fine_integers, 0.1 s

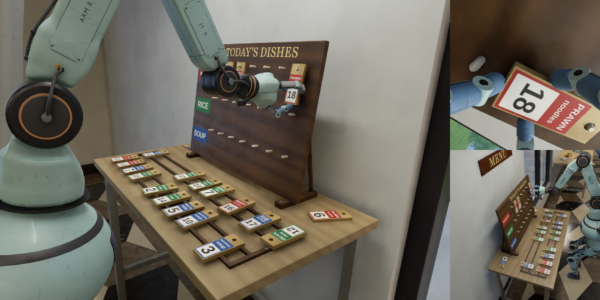R 588 -28 1089, 98 0 -20, 20 -1 98, 48, tips 0 -29 145, 29 17 146, -29 17 146. Base. Camera -85 -668 1201, 54 79 -29, 82 -57 1
58833,-2779,108876,13648,13521,11080,4798,0,-2872,14507,2947,1695,14601,-2855,1705,14580,0,0,0

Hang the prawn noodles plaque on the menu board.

59503,-2748,108775,13650,13526,11076,3323,0,-2080,14217,758,1062,13802,-692,1019,13782,-3,0,0
